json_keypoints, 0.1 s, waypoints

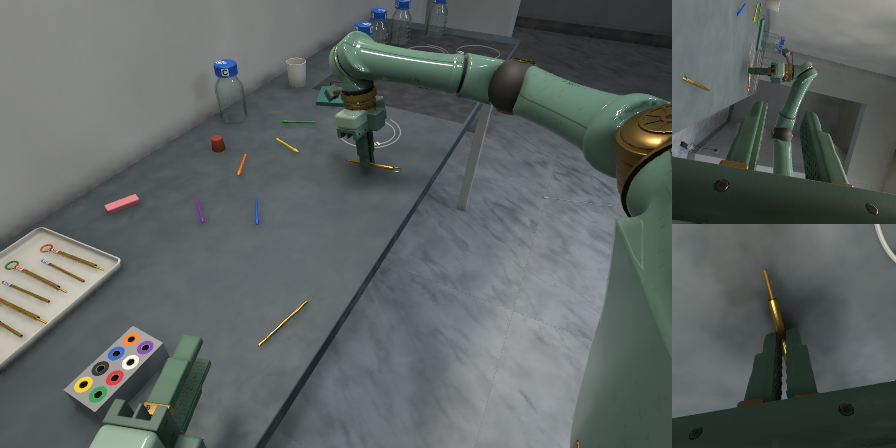R 512 -506 30, -17 6 -98, -39 -92 1, 6. L 600 55 126, 8 -100 0, 1 0 100, 30. Camera 403 254 517, 17 -74 -66, -97 -23 0
{"right": {"points": [532.9, -513.6, 148.4, 517.3, -494.0, 30.4, 507.2, -518.1, 30.6]}, "left": {"points": [590.5, 174.9, 126.4, 599.8, 55.3, 151.6, 599.3, 55.3, 101.1]}}

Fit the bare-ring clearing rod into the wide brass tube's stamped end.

{"right": {"points": [521.5, -508.7, 139.1, 514.6, -496.1, 19.6, 506.8, -514.7, 19.8]}, "left": {"points": [590.5, 175.0, 126.3, 599.3, 55.4, 151.7, 599.0, 55.3, 101.2]}}
